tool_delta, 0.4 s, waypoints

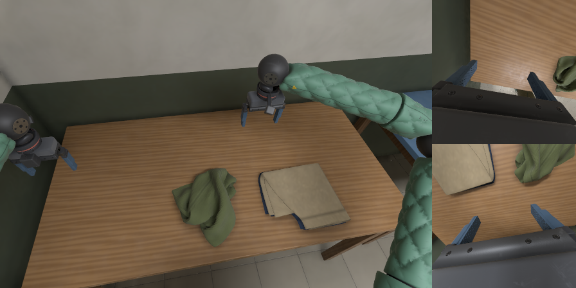R 175 598 566, 0 100 0, -98 0 -17, 110. L -480 626 373, 0 100 0, 98 0 17, 110. Base. Camera 913, 3 79 61, 100 -3 0

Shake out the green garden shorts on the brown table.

R507504512500500497500 L500500500
